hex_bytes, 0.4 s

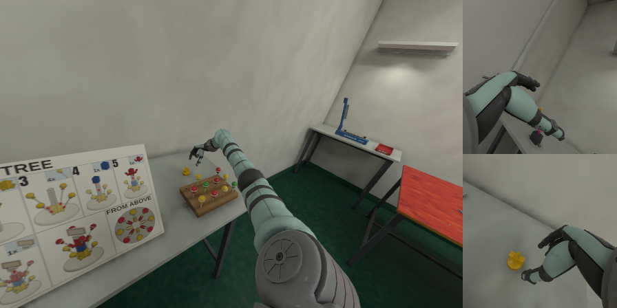R -114 442 671, -31 91 -28, -68 0 74, 34, tips 13 7 105, 13 71 106, 5 37 63. L -390 218 -419, -47 0 88, 80 41 43, 81, tips 13 10 103, 18 -89 104, 3 -89 105. Base. Head -58 23. Camera 518, 9 48 87, 98 -18 0

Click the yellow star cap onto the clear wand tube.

8768398FC80F8017E7A727FF8428008017D7800800800800800800800800800800000800800800800800800800800800800800800800800
